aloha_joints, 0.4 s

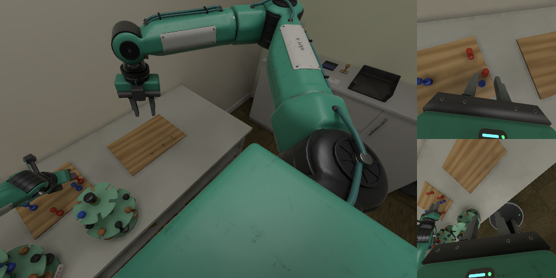R joints 106 50 -100 113 99 -82 96, 545 -208 401, 7 8 -99, -55 -83 -11, 39. L joints 82 25 -118 75 -123 30 -126, 762 127 113, 53 -22 -82, -39 -92 0, 37. Torso joints 786. Base. Camera 110 -55 772, 44 -45 -78, -71 -70 0
[1.430, 0.439, -2.067, 1.301, -2.144, 0.517, -2.200, 0.34, 1.858, 0.868, -1.754, 1.971, 1.727, -1.426, 1.677, 0.35, 0.786, 0.000, 0.000, 0.000]

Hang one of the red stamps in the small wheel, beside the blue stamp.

[1.401, 0.401, -2.072, 1.226, -2.114, 0.487, -2.235, 0.34, 1.858, 0.868, -1.754, 1.970, 1.727, -1.426, 1.676, 0.35, 0.786, 0.000, 0.000, 0.000]
